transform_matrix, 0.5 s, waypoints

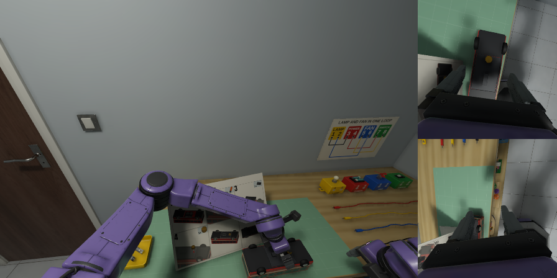R 518 -278 182, 39 -3 -92, -66 -70 -26, 60. L 508 -67 114, 23 -35 -91, -83 -55 0, 94. Base. Camera 132 39 717, 79 38 -47, 43 -90 0
right matrix: 0.639 -0.664 0.389 0.518 -0.711 -0.702 -0.031 -0.278 0.294 -0.257 -0.921 0.182; gripper: 0.060
left matrix: 0.502 -0.832 0.234 0.508 -0.754 -0.554 -0.353 -0.067 0.424 0.001 -0.906 0.114; gripper: 0.094
base: 0.000 0.000 0.000

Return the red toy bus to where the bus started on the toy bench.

right matrix: 0.644 -0.658 0.390 0.517 -0.705 -0.709 -0.033 -0.281 0.298 -0.253 -0.920 0.183
left matrix: 0.502 -0.832 0.235 0.509 -0.754 -0.554 -0.353 -0.067 0.424 0.001 -0.906 0.045
